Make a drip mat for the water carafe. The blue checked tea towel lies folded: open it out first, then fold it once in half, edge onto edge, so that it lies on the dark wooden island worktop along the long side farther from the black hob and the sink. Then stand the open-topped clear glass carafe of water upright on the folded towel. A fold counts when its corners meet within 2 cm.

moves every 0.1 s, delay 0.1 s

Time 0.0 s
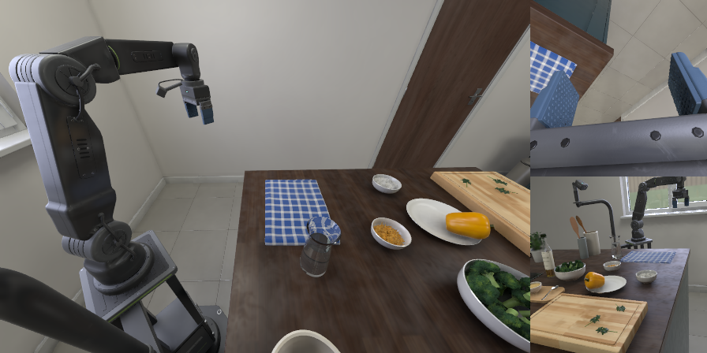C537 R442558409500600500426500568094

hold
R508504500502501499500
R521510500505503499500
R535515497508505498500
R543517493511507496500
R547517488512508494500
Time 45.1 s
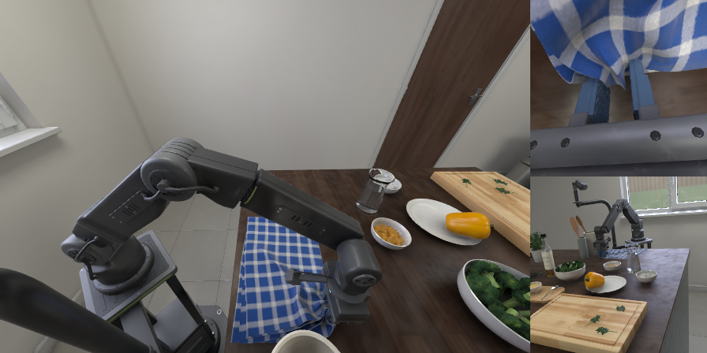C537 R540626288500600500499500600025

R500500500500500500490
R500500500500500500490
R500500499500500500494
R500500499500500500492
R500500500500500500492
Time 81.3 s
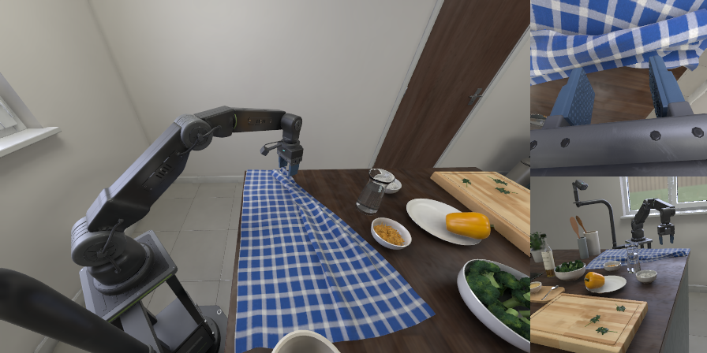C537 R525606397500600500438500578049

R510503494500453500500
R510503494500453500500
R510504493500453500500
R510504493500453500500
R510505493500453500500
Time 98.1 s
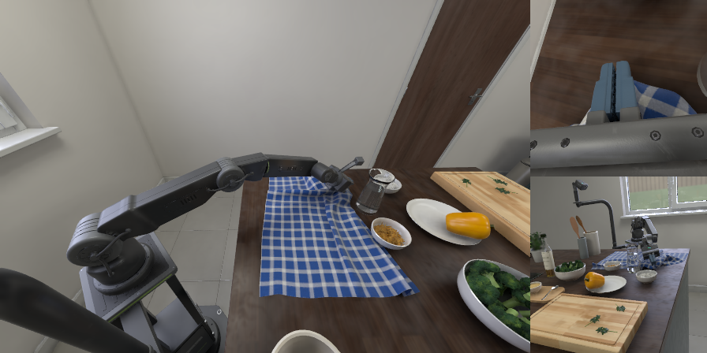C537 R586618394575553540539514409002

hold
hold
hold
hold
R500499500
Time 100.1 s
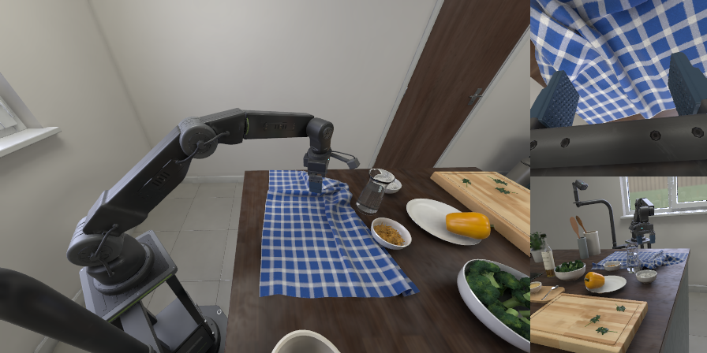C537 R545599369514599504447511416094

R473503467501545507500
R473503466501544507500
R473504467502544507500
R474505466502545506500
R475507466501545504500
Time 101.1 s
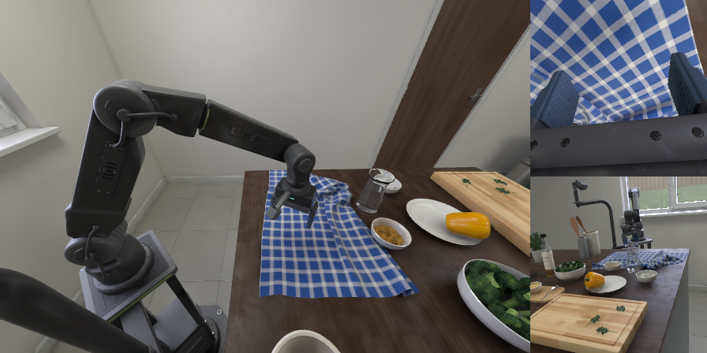C537 R519606333500600500419500559094

R478512464500545501500
R480511467500542500500
R482510470500537500500
R485508476499530500500
R488506482499522500500
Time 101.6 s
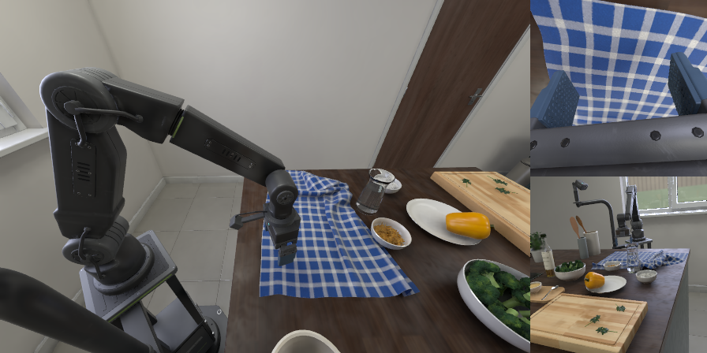C537 R508612315500600501480499598094

R494503490500512500500
R498501496
hold
hold
R499512501500502500500
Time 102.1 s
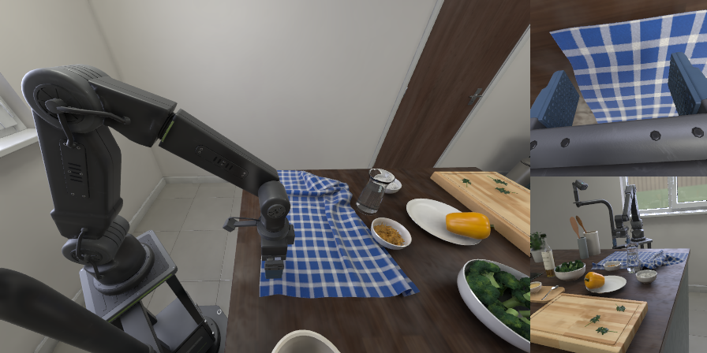C537 R506613311500600500496500600094

R499524502500504500500
R498529502500504500500
R499527501500503500500
R499521500
R499515499
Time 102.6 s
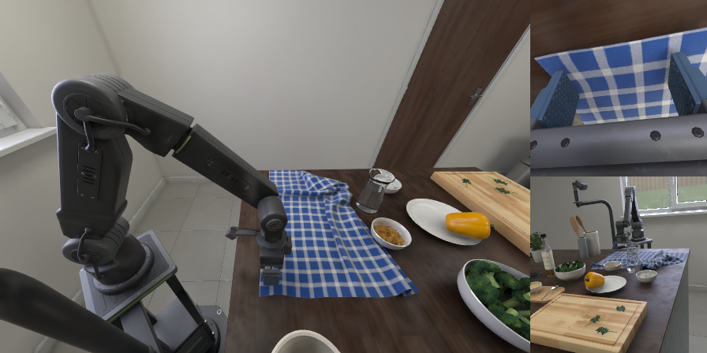C537 R505626312500600500501500600094

R498507495
R494503490500499500500
R489503483
R485503478500499501500
R483503476500498501500
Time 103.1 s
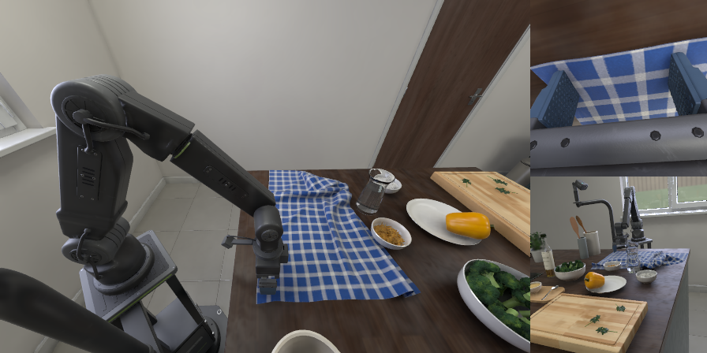C537 R501627304500600500500500600094

R483503476
R483503476500499500500
R483503475500499500500
R483503475500498500500
R483503476
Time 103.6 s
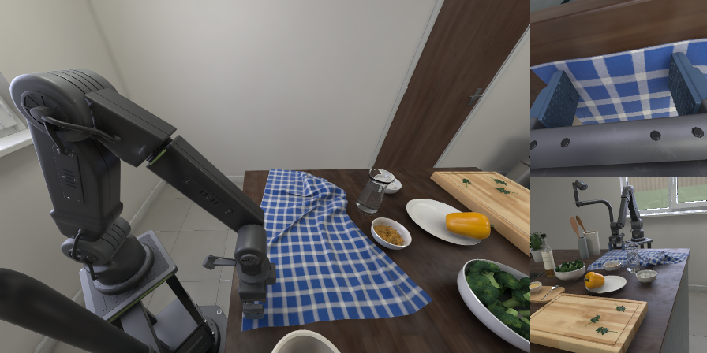C537 R494627293501600500497500600094

R486503480500499501500
R490502486500499501500
R494497492
R497490497
R499476499
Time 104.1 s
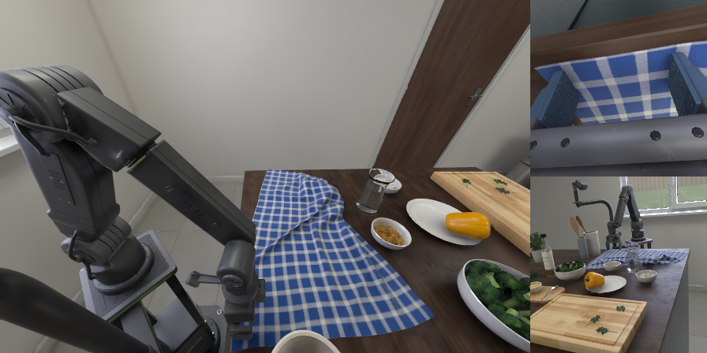C537 R490625287500600500496500600094

R500468500
R500477500
R500492500
hold
R500500500
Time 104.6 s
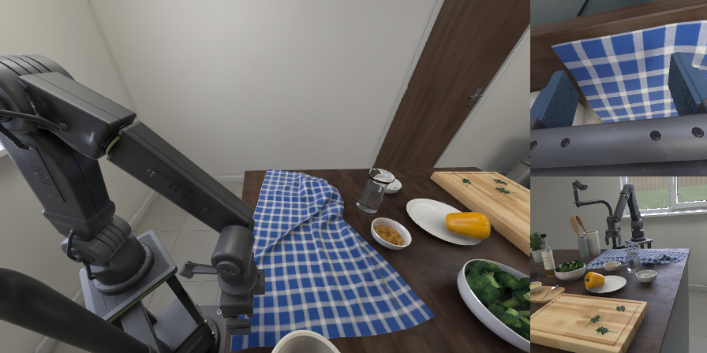C537 R490616287500600500496500600094

hold
R502499508
R506498522500501500500
R509497536
R511496547500501500500
R512495553500502500500
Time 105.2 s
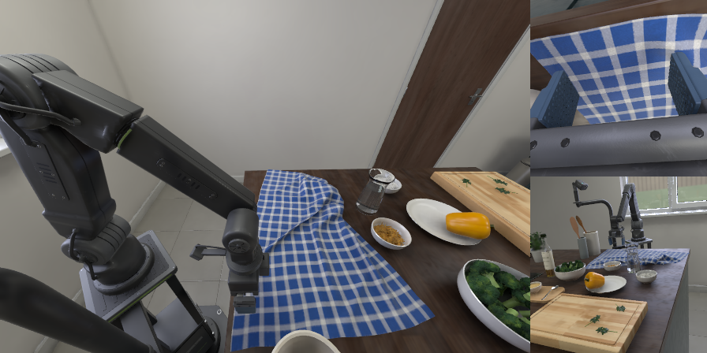C537 R493615300500600500497500600094

R513495554
R513495554501502500500
R513496555
R513496555501501500500
R512497555500502500500
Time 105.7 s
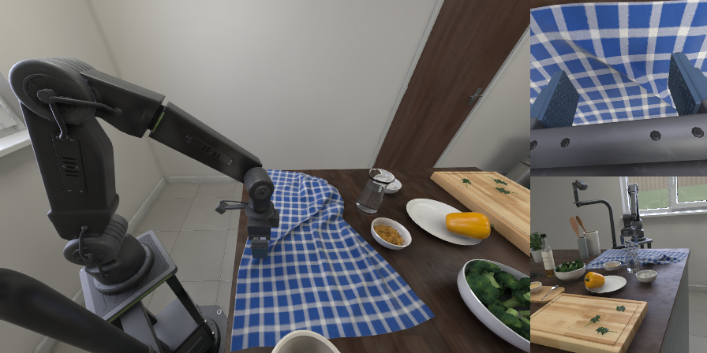C537 R499613329500600500500500600094

R511499555
R510501556501502500500
R509502556501502500500
R508503555501503500500
R508504555
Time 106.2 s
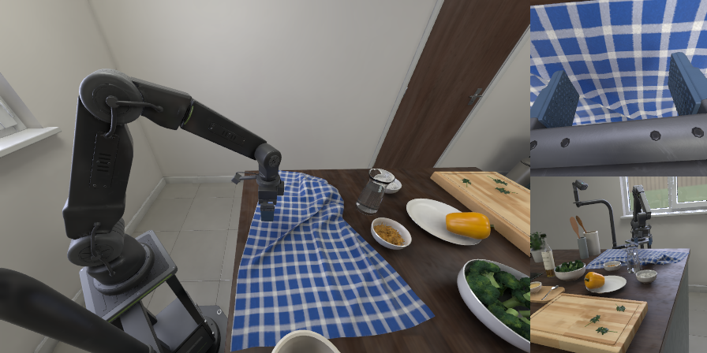C537 R504613358500600500504500600094

R508504556500502500500
R509504556500502500500
R509504555501503500500
R508504554
R507503553500502499500
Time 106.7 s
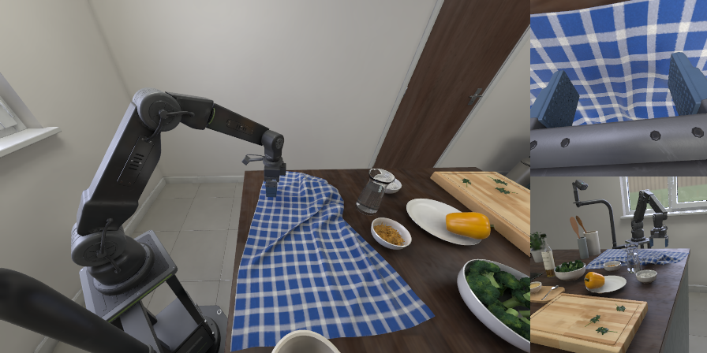C537 R508615387500600500508500600094

R507503550500502499500
R506503544501502500500
R505503535
R504502528500501500500
R503501518
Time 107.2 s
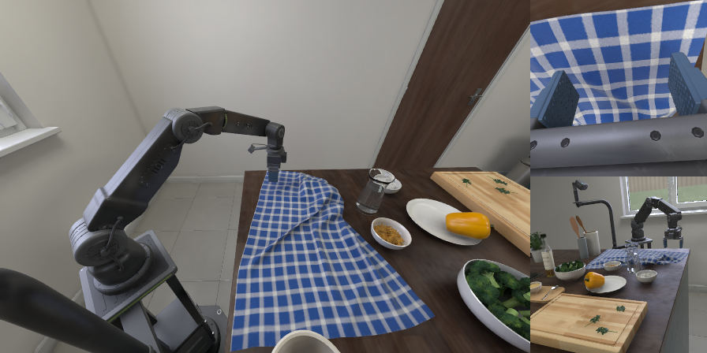C537 R510616409500600500511500599094

hold
R501500502
hold
hold
R493508501500502500500
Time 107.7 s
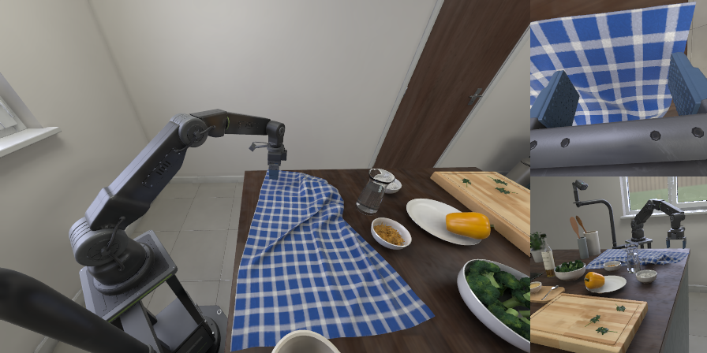C537 R511617411500600500511500599094

R487516502500503500500
R487521502500503500500
R492521501
R496518501
R498513500
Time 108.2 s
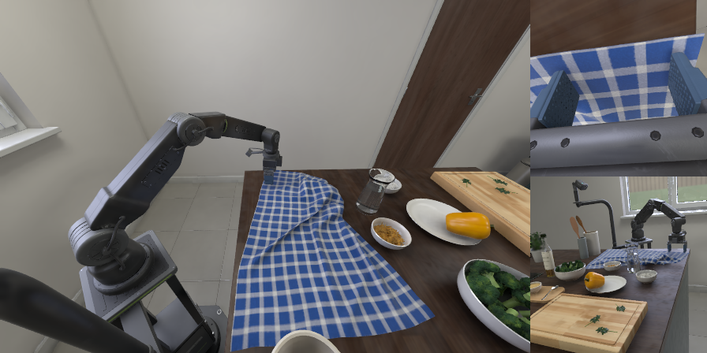C537 R506626412500600500515500599094

R495506501500499500500
R488503502500497500500
R480503503500495500500
R475503503500493500500
R472503503500493500500
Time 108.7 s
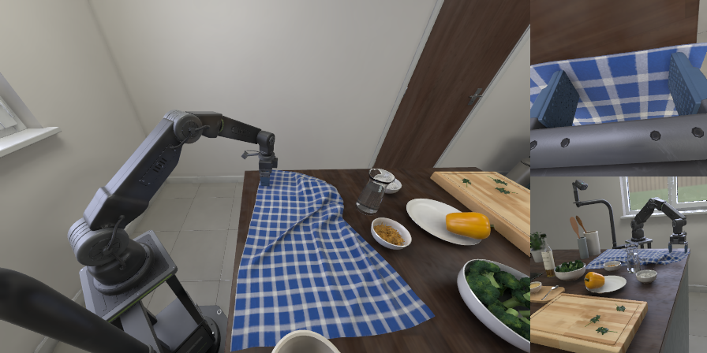C537 R499627413501600500509500600094

R471503502500493501500
R471503502500493501500
R472503501500493500500
R476503500500494500500
R483502500500495501500
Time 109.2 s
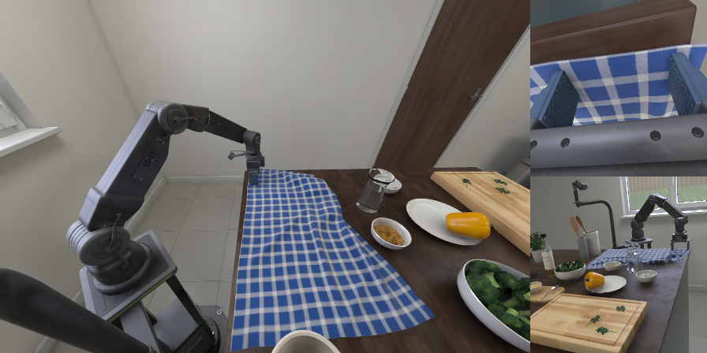C537 R486627413501600500497500600094

R490497500
R496489500
R499474500
R500464500
R500473500
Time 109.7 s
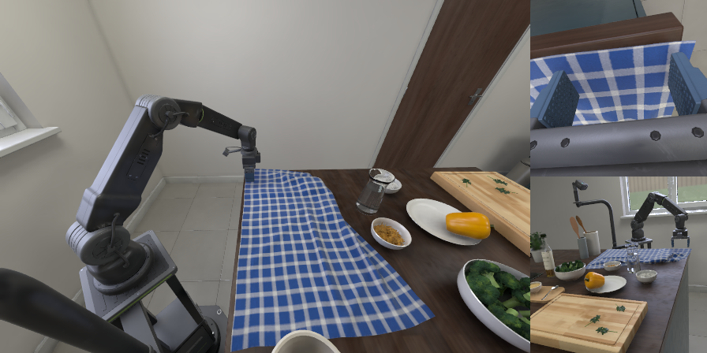C537 R483618413500600500494500600094

R500490500
hold
hold
R513499503500514500460
R525498506500529500460
